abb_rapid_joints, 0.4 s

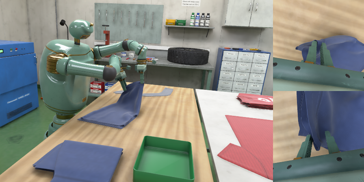R joints 96 -1 -85 106 112 -134 151, 445 62 116, 40 -6 -91, -2 -100 6, 34. L joints 122 14 -103 81 136 -100 96, 566 46 184, 9 0 -100, 2 -100 0, 11. Torso joints 231. Base. Camera 794 -1356 525, -18 94 -28, 98 20 5
T_ROB_R: MoveAbsJ [96.1,-0.7,-84.9,105.6,111.9,-134.3,151.2], vmax, fine, tool0;
T_ROB_R: g_MoveTo 33.9;
T_ROB_L: MoveAbsJ [122.2,14.3,-103.2,80.6,136.2,-100.0,95.5], vmax, fine, tool0;
T_ROB_L: g_MoveTo 11.0;
Set_torso [231.0];
Set_base [0.0,0.0,0.0];

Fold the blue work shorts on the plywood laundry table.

T_ROB_R: MoveAbsJ [96.1,-1.8,-84.9,104.2,111.5,-134.0,150.8], vmax, fine, tool0;
T_ROB_R: g_MoveTo 74.0;
T_ROB_L: g_MoveTo 5.9;
